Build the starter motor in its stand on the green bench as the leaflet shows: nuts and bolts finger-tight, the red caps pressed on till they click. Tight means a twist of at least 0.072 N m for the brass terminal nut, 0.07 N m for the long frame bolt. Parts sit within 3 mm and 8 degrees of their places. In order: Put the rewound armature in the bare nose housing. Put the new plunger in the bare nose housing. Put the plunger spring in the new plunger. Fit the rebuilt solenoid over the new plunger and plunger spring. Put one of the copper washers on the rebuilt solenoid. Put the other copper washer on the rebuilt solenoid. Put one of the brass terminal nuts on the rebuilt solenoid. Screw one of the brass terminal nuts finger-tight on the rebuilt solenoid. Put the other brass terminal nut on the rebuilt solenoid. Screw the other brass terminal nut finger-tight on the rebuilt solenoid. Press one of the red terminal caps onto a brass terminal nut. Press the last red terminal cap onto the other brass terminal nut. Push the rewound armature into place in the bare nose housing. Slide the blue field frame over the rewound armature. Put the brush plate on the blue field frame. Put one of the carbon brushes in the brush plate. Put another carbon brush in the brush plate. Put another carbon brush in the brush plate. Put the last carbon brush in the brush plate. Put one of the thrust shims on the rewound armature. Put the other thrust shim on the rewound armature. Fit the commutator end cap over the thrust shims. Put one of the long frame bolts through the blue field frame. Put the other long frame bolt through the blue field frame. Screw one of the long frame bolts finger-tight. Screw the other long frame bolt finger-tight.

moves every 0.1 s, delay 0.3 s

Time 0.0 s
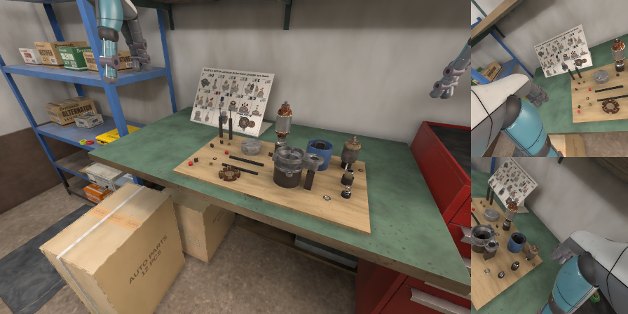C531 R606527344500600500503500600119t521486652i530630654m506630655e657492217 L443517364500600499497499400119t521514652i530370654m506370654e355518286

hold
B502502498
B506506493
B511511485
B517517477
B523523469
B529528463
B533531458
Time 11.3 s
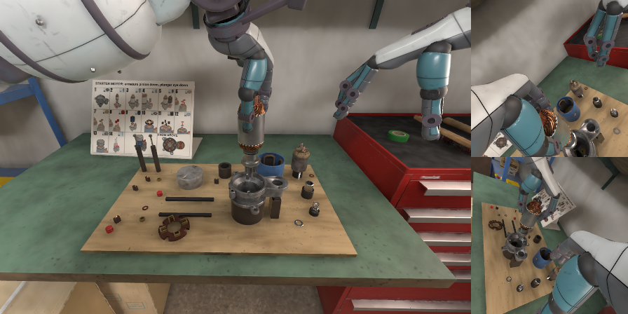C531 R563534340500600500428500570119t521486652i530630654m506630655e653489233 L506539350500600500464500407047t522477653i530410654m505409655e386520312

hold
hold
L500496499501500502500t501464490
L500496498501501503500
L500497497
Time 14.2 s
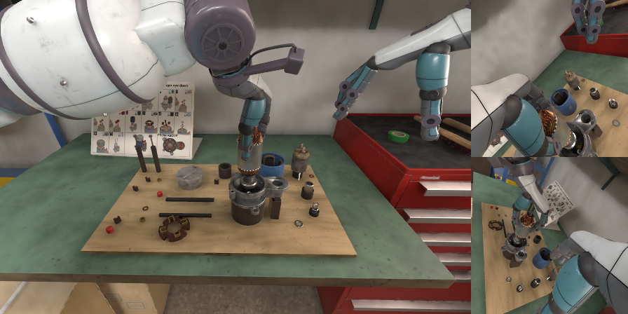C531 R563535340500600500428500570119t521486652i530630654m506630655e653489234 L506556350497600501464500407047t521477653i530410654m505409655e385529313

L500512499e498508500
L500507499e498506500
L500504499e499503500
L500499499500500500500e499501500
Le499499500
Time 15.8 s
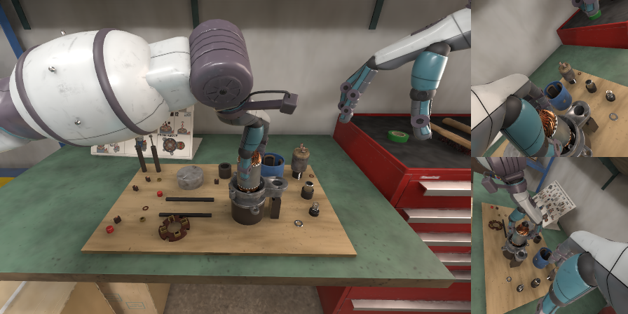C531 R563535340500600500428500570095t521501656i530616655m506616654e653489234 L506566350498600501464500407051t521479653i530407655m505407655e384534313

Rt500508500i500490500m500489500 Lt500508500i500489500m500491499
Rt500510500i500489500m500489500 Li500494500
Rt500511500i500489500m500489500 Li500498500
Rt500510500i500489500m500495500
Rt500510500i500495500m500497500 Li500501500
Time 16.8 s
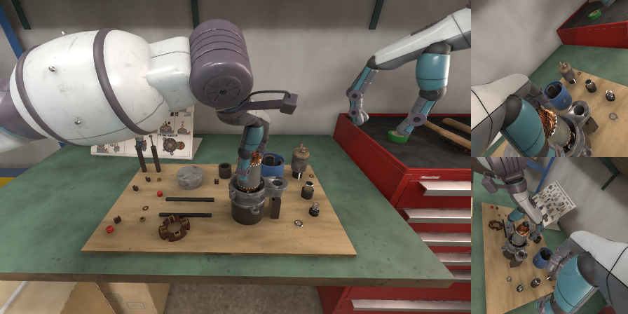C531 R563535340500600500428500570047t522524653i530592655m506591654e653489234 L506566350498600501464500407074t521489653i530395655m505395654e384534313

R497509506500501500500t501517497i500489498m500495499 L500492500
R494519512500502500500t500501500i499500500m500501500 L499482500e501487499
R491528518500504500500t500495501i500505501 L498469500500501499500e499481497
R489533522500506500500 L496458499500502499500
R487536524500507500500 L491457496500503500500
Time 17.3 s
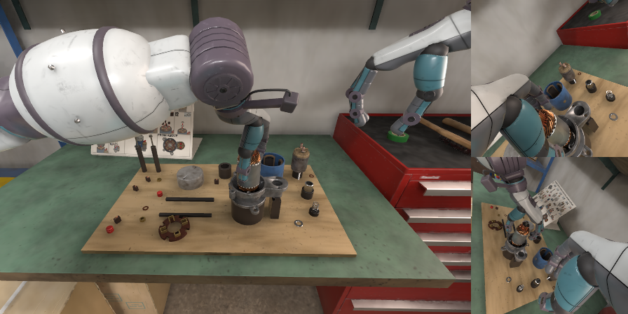C531 R563537341500600500429500570030t522534652i530583653m506587654e652488236 L506564350498600501464500407074t521489653i530395655m505395654e384532313

R487538524500508500500 L485462492499503500500
R487537525501509501500 L477472488499504500500
R487538525501509500500 L469482484500504499500
R487538524501508500500 L461496480500505499500e461505473
R487537523501508500500 L455506477499505499500e455510467
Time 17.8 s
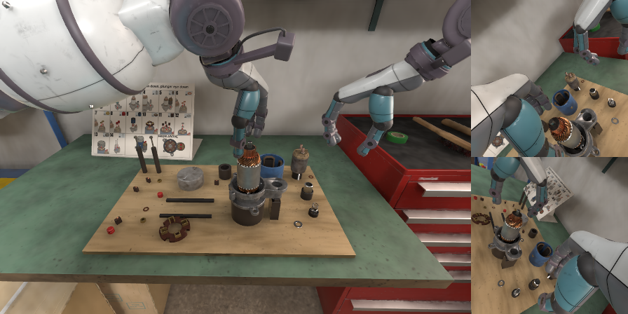C531 R557556353501600499437501578043t522527653i530590655m506590654e644483248 L502546348498600501460500408074t521489653i530395655m505395654e380525310

R488537521501507500500 L453516476499506500500
R489535519501506500500e480497528 L454520476499506500500
R493533514501504500500e491508523 L455526477499506500500
R497527509501503500500e496509516 L458527478499505500500
R499515504 L465525481499504500500
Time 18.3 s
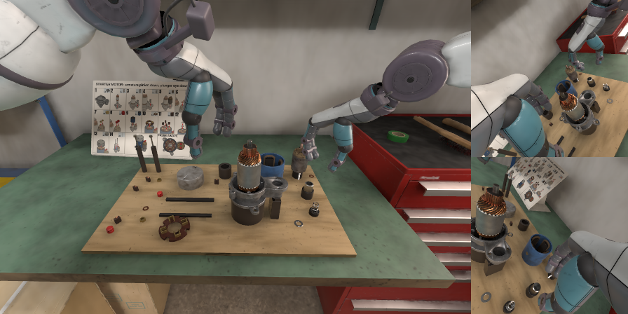C531 R551574364500600499449501586043t522527653i530590655m506590654e633478263 L481547337499600501451501413074t521489653i530395655m505395654e358531293

L473519485
L485510492499501500500
R501500500 L495504497
hold
L501501501499500500500
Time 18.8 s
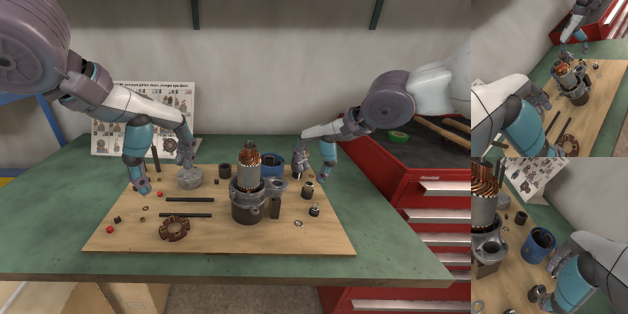C531 R549583368500600499452501588043t522527653i530590655m506590654e632480268 L463558328500600501446501416074t521489653i530395655m505395654e342538274

hold
hold
L499500500
R500499500
hold
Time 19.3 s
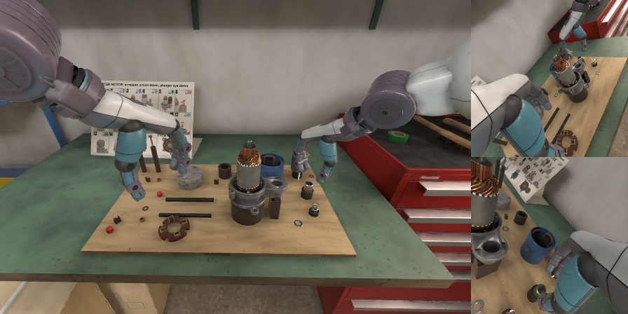C531 R549583368500600500452500588043t522527653i530590655m506590654e631480268 L463558327500600500445500416074t521489653i530395655m505395654e342539274

L500500501
hold
hold
R500510499e505509503
R500519499e509518506
R501523499e507517507
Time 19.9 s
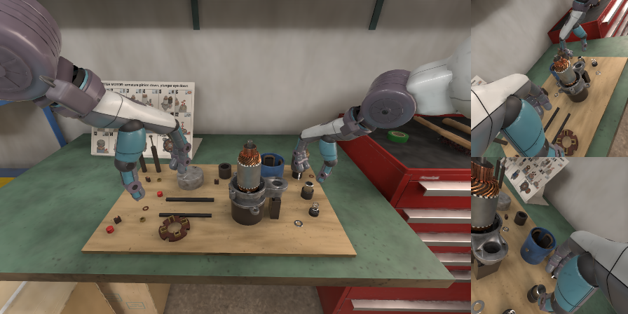C531 R549583368500600500452500588043t522527653i530590655m506590654e631480268 L462558328500600500445500416074t521489653i530395655m505395654e342539274

R500519501501500500500e502510506
R500514500e499504505
R499510499e499503504
hold
hold
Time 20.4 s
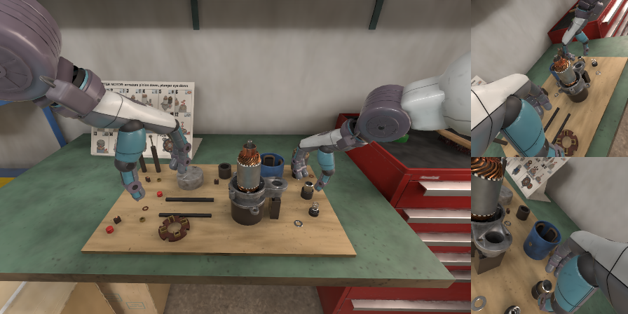C531 R549591367500600500452500588043t522527653i530590655m506590654e633486271 L462558327500600500445500416074t521489653i530395655m505395654e342539273

hold
hold
R500500500t500502500i500497500m500499500
Rt500506500i500494500m500495500
Ri500494500
Ri500494500m500495500
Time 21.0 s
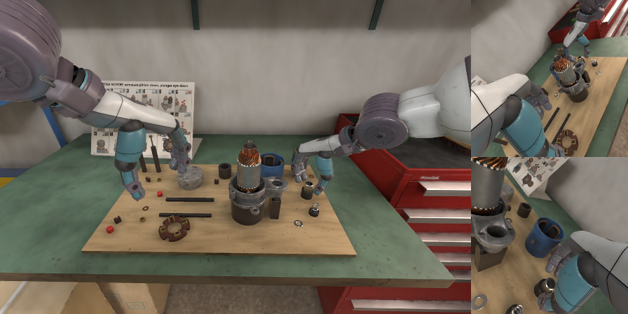C531 R549593367500600500452500588043t522527653i530589655m506590654e633487271 L462559328500600500445500416074t521489653i530395655m505395654e342539274

Rt500504500i500494500m500495500
Ri500494500m500495500
Rt499504500i500493500m500495500
Rt499504500i500493500m500495500
Rt500504500i500493499m500495500
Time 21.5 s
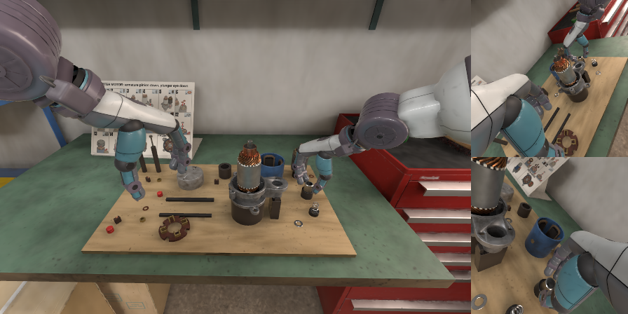C531 R549593367500600500452500588026t522534653i530579655m506582654e633487271 L462559328500600500445500416074t521489653i530395655m505395654e342539274

Rt500504500i500493499m500495500
Rt500501500i500498500m500495500
Rt500503499i500498499m500500499
Rt501508498i500496498m500499499
Rt501509498i500495498
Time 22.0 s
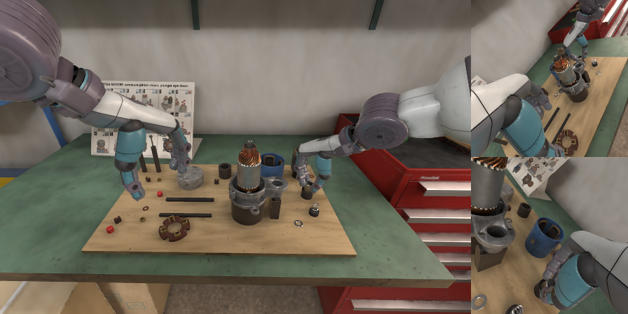C531 R549593368500600500452500588016t521537654i530571655m506576655e633487271 L462559328500600500445500416074t521489653i530395655m505395654e342539274

Rm500498499
Ri500494499m500497499
Rt500508498m500496499
hold
hold
Rt501509498i499495498
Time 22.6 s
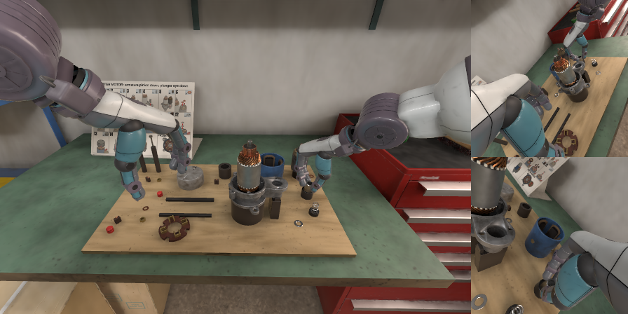C531 R549593367500600500452500588014t522539653i530571655m506576654e633487271 L462559328500600500445500416074t521489653i530395655m505395654e342539274

hold
hold
R501501500
Rt501510497i500494498
Rm500496498
Rt501511497i500493497
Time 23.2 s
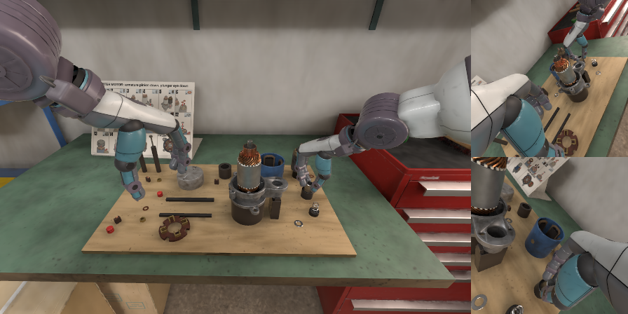C531 R549593367500600500452500588014t521539653i530570655m506576655e634487271 L462559328500600500445500416074t521489653i530395655m505395654e342539274

hold
R501498500
R501494500
R500489500
R500484500
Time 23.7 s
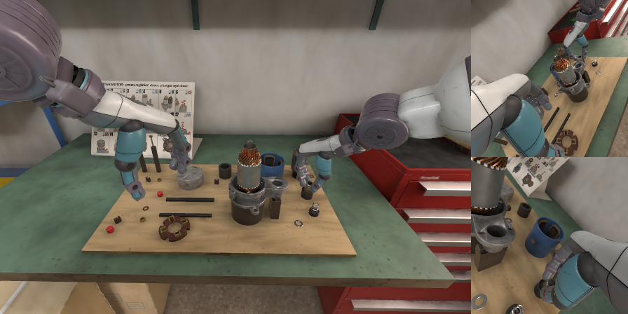C531 R549593367500600500452500588013t521540653i530570654m505576654e634487271 L462559328500600500445500416074t521489653i530395655m505395654e342539274

R498476499
R494466497
R485460492
R475460485
R466464480
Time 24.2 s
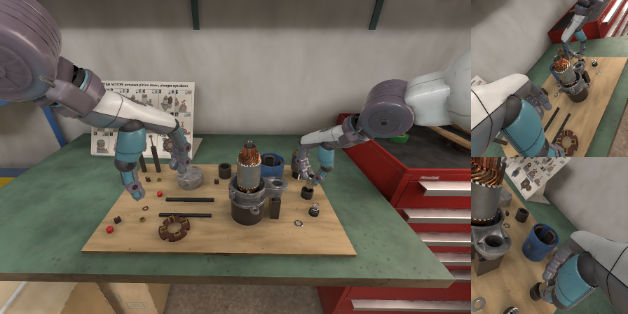C531 R548583367500600501452500588013t521540653i530570654m505576654e634484267 L462559328500600500445500416074t521489653i530395655m505395654e342539273

R460469477e492488499
R459473476e492491501
R461478477e492495505
R467486481e493499508
R475499486i499494498m501495498
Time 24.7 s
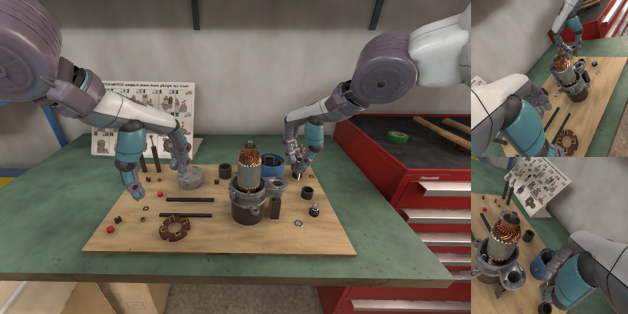C531 R532566357501600501452500588013t521540653i530570654m505576654e630476265 L462559328500600500445500416074t521489653i530395655m505395654e342539274

R486511492e498506509
R494517497e505516511
R500515499e509519509
hold
R500501500500500501500
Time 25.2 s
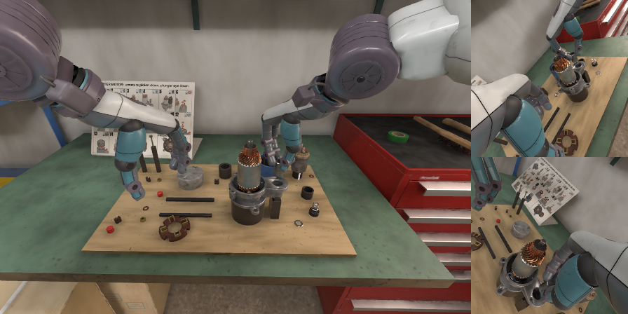C531 R521566351501600500452500588013t521540653i530570654m506576654e628477270 L462558328500600500445500416074t521489653i530395655m505395654e342539274

hold
hold
hold
R501501500499500499500
R501501499
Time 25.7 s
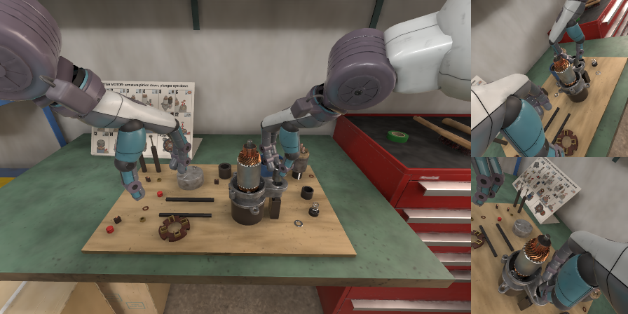C531 R521568351500600500452500588013t521540653i530570654m506576654e629480271 L462558328500600500445500416074t521489653i530395655m505395654e342539274

R501503499499500499500
R500506500
R500509500
R500510500
R500510500
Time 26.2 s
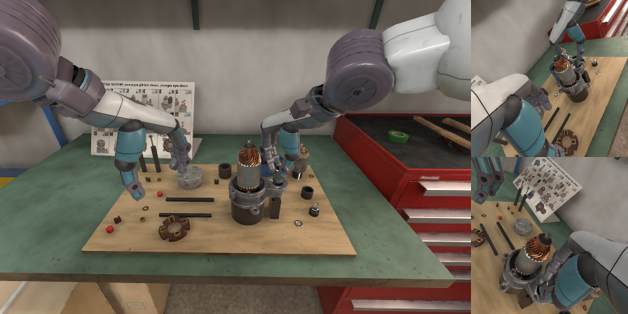C531 R521569350501600499452502588013t521540653i530570654m506576654e628480271 L462558328500600500445500416074t521489653i530395655m505395654e342539274

R500509500
R500507500
R500505500
R500503500
hold
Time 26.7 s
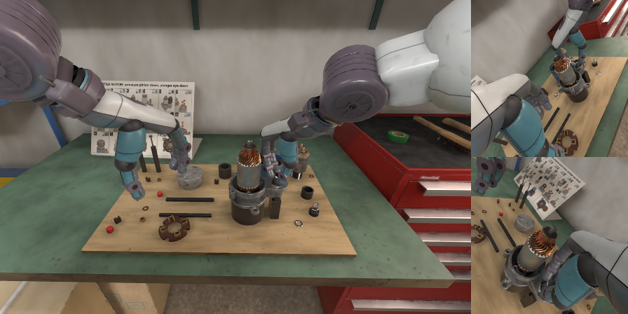C531 R521574350501600499452502588013t521540653i530570654m506576654e628481273 L462558328500600500445500416074t521489653i530395655m505395654e342539274

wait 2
Rt500505499i500497499m500497499
Rt499500500i500499500m500499500
Rt500499500i500501500m500501500
hold
Rt501500500i500501500m500501500
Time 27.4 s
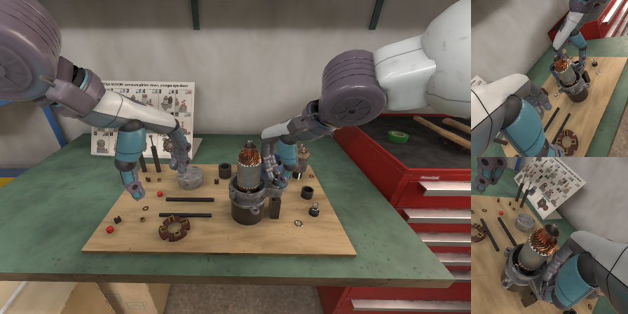C531 R521575350501600499452502588013t521539653i530570654m506576654e628481273 L462558328500600500445500416074t521489653i530395655m505395654e342539274

Rt500499500i500502500m500502500
Rt500495500i500506500m500505500
Rt500492500i500513500m500508500
hold
Rt500497500
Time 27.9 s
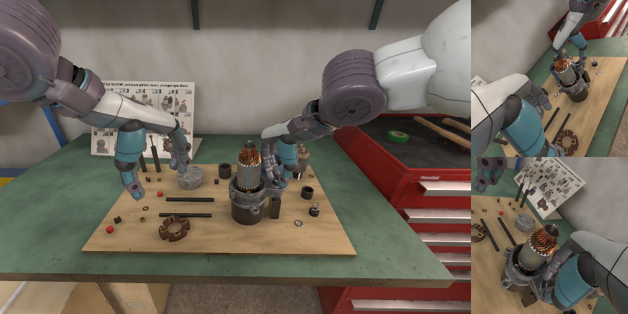C531 R521575350501600499452502588017t521538653i530572654m506578655e628481273 L462558328500600500445500416074t521489653i530395655m505395654e342539274

Ri500503500
hold
R500496500
R500489500
R501478501
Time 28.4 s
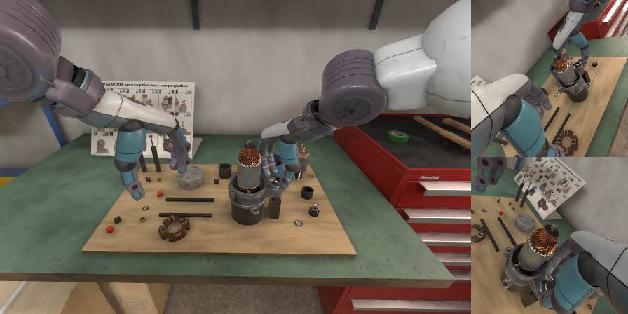C531 R521575350501600499452502588034t521531653i530585654m506586655e628481273 L462558328500600500445500416074t521489653i530395655m505395654e342539274

R500466501
R502463500
R506470499e507497488
R515489499500501500500
R528510501500502500500
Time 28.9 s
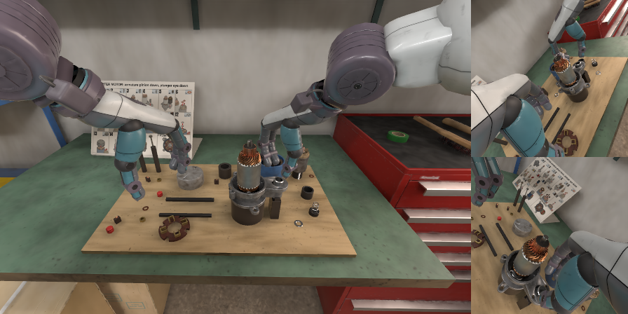C531 R521562351501600499452501588034t521531653i530585654m506586655e628477269 L462558328500600500445500416074t521489653i530395655m505395654e342539274

R537526501500503500500
R542535500500504500500
R541538499500504500500
R538539499500504500500
R530537499501503500500e520527491
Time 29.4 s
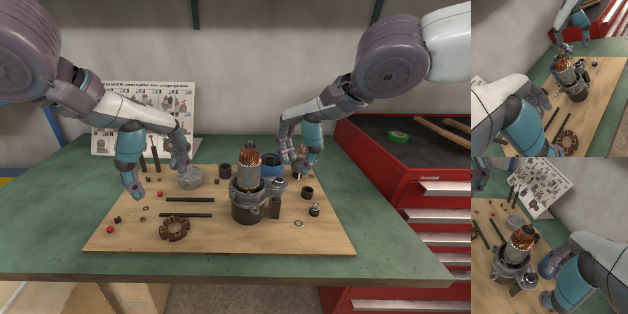C531 R535568351501600499455501589034t521531653i530585654m506586655e638485262 L462559328500600500445500416074t521489653i530395655m505395654e342539273

R519533499
R510524500500501500500
R503511500
hold
hold
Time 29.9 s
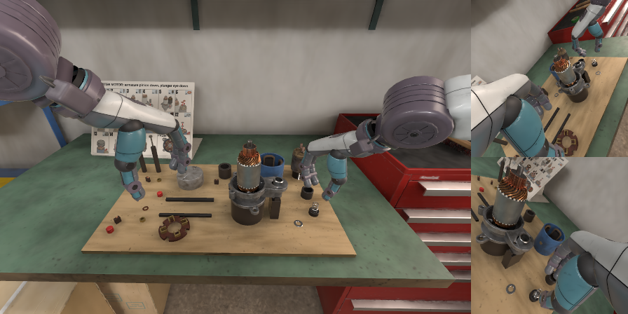C531 R549585350500600500459500591034t521531653i530585654m506586655e646496258 L462558328500600500445500416074t521489653i530395655m505395654e342539274

hold
R499509500
R499518500
R499522500
R500519500
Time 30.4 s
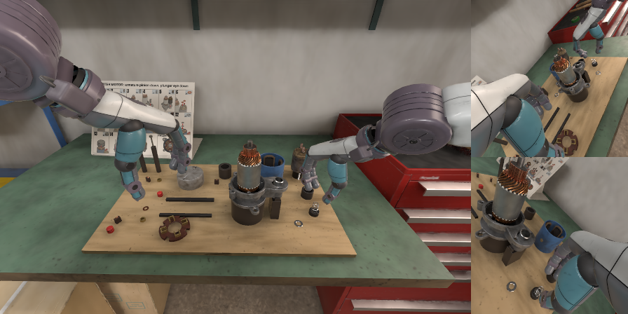C531 R549586350500600500460500591034t521531653i530585654m506586655e647497259 L462558328500600500445500416074t521489653i530395655m505395654e342539274

R500514499501500500500
R500509499
R500504499
R500501500
hold
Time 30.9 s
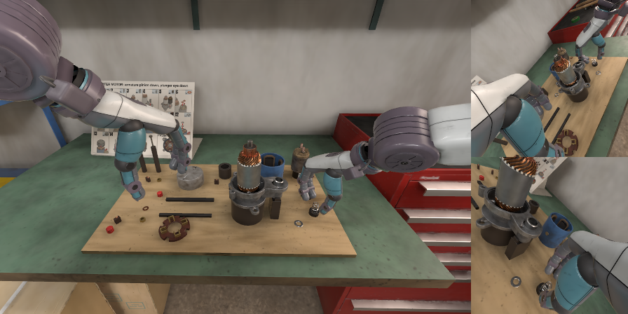C531 R549595350500600500460500591034t521531653i530585654m506586655e646499262 L462559328500600500445500416074t521489653i530395655m505395654e342539274

hold
Rt500504500i500498500m500496500
Rt500505500i500497500m500495500
Rt500505500i500497501m500495500
Rt500504500i500497501m500495500
Rt500504500i500496500m500495500
Rt500504500i500493500m500495500
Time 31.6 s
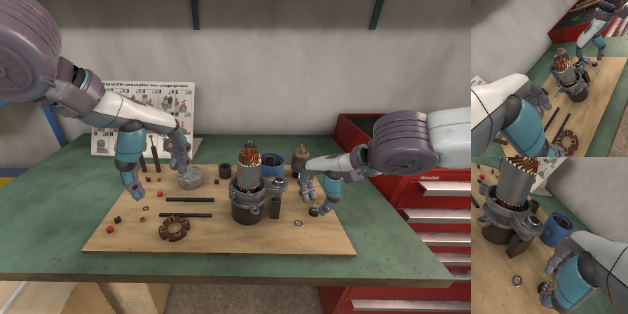C531 R549595350500600500460500591027t521535653i530583654m506582655e646500262 L462559328500600500445500416074t521489653i530395655m505395654e342539274

Rt500504500i500494500m500495500
Rt500504500i500494500m500495500
Rt500504500i500493500m500494500
Rt500504500i500494500m500494500
Rt500504500i500493500m500494500
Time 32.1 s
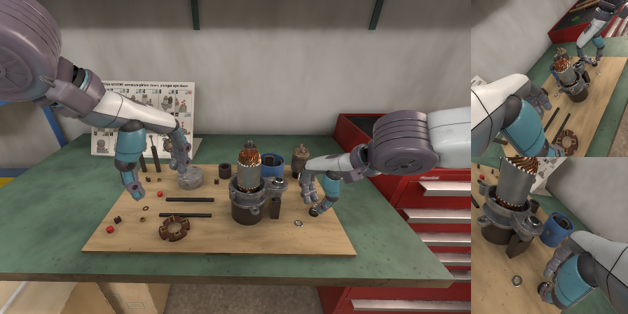C531 R549595350500600500460500591014t522541653i530575655m506574655e646500262 L462559328500600500445500416074t521489653i530395655m505395654e342539274

Rt500501499i500498499m500499499
Rt500505498i500496498m500499498
Rt500508497
hold
Rt500506499
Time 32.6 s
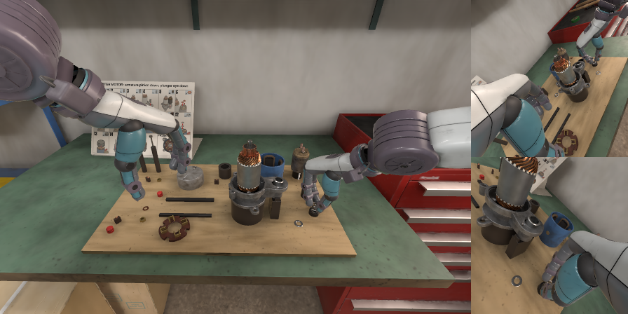C531 R549595350500600500460500591006t522542654i530569655m506569655e647500262 L462559328500600500445500416074t521489653i530395655m505395654e342539274

Rt501504499
hold
hold
R500496501
R500492501
